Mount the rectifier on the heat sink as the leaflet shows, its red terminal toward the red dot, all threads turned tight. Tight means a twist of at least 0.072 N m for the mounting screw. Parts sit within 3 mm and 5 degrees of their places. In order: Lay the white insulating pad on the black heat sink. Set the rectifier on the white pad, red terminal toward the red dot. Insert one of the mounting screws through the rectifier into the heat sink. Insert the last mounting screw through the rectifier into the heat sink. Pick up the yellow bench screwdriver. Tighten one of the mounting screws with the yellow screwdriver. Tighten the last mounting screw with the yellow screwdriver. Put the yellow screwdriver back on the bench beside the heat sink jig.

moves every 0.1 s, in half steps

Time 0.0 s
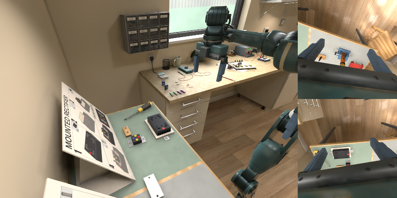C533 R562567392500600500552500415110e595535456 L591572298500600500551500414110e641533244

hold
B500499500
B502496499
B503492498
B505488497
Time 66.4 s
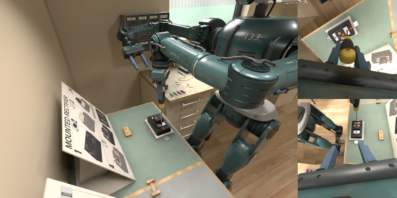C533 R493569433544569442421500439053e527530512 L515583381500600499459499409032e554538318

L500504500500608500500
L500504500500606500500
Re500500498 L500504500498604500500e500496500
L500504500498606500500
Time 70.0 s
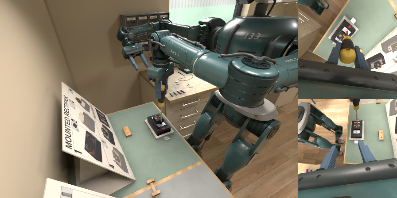C533 R493570433544569442421500439053e527530512 L514582381500600499445499417032e553537318

Re500506500 L500500500500392500500
L500498498500392500500
L500498498500392502500
L500502498500392502500
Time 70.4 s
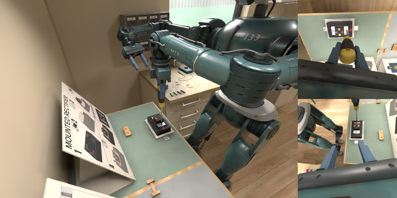C533 R493569433544569442421500439053e527530512 L514582381500600499524499403032e554535318

L500500500502392500500
L500500500502390500500
L500500500500396500500
L502508500500422500500
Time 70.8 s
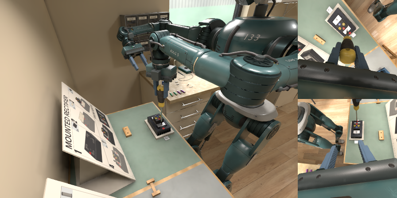C533 R493570433544569442421500439053e527530512 L514582381501600500582499443032e554536317

L502514500500458500500e500500500
L500510500500520500500e500498500
L500504500500576500500e498502502
L500504500500600500500
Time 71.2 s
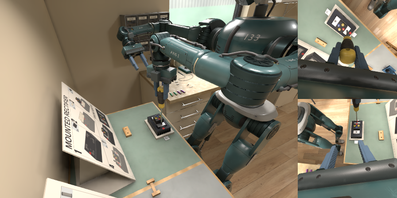C533 R493569433544569442421500439053e527530512 L515583381501600500569500428032e554536317

L500504500500606500500
L498504500500606500500
L498504500498606500500e500498500
L500504502498606500500
